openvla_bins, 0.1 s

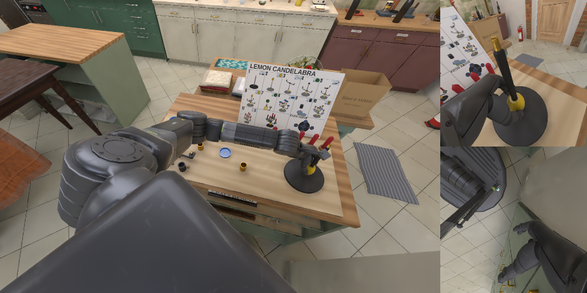R 247 634 438, -47 88 -5, 42 28 87, 96, tips 15 -12 123, 24 105 124, 6 106 125, -10 40 66, -21 39 60. L 350 84 642, 32 78 54, -70 58 -42, 34, tips 16 -22 124, 24 -71 125, 5 -71 125, -10 -43 56, -22 -42 51. Base. Head 44 53. Camera 1466, 0 -60 -80

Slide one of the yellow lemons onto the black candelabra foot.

128 128 128 128 128 128 255 128 128 128 128 128 128 128 128 128 128 128 128 128 128 128 128 128 128 128 128 128 54 128 135 129 128 125 128 128 125 129 128 128 128 128 128 128 128 128 128 128 128
